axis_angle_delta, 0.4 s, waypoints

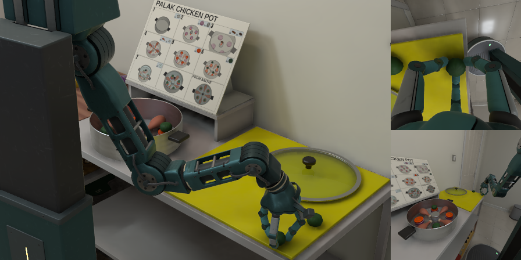R 239 -444 30, 0 0 -100, -65 76 0, 35, tips 0 -26 152, 22 13 152, -22 13 152. Base. Camera -947 -932 978, 76 47 -46, 53 -85 1

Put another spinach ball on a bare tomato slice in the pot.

position: 0.4 0.3 2.0; rotation: 0.22 -0.29 0.93 0.5; gripper: 2.1; thumb: 0.0 0.6 -0.2; index: -0.8 -0.4 -0.3; middle: 0.8 -0.5 -0.3
base: 0.0 0.0 0.0
